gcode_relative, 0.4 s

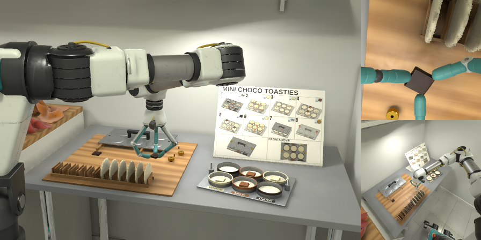R 483 -367 811, 0 1 -100, 54 84 1, 32, tips 0 -21 166, 21 11 167, -20 11 167. Base. Camera -831 -408 1421, 95 -4 -32, -3 -100 1

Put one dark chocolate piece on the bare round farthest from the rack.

G91 G1 X-33.9 Y-87.7 Z-0.2 A-0.3 B0.3 C1.5 S16.5
